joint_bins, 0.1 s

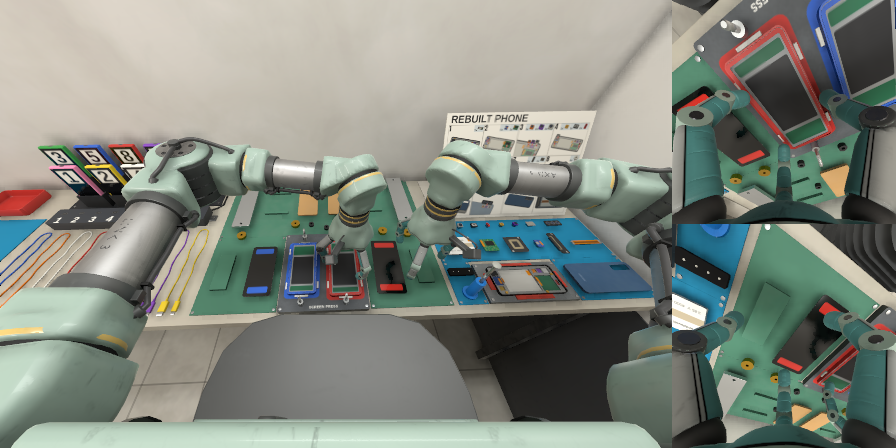R joints 90 46 -91 124 -125 109 131, 405 -196 69, 0 0 -100, -3 100 0, 99, tips 0 -58 147, 50 29 146, -50 29 147. L joints 89 8 -93 104 -127 108 153, 411 -29 46, 0 4 -100, -3 100 4, 90, tips 0 52 146, 44 -25 146, -48 -27 147. Torso joints 287. Base. Head 0 48. Camera 105 -1 517, 67 0 -75, 0 -100 0

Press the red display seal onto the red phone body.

128 128 128 128 128 128 128 178 128 128 128 128 128 128 128 128 128 127 128 127 128 127 128 128 159 128 130 128 131 126 128 128 128 128 128 128 128 128 128 128
